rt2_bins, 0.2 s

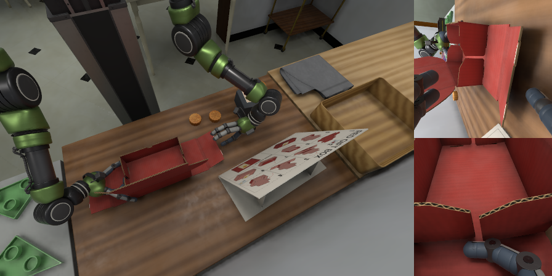R 408 -111 15, 9 81 -57, 100 -7 5, 109, tips 0 -92 136, 12 83 143, -12 -13 128. L 423 272 78, -4 -91 -41, 2 41 -91, 99, tips 0 58 145, 12 -57 147, -12 -57 147. Base. Camera 700 57 736, -41 23 -88, 43 90 3

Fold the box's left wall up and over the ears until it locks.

0 128 128 128 128 128 128 26 128 125 125 128 135 124 128 125 123 128 128 128 128 128 128 54 128 128 128 128 128 128 128 128 128 128 128 128
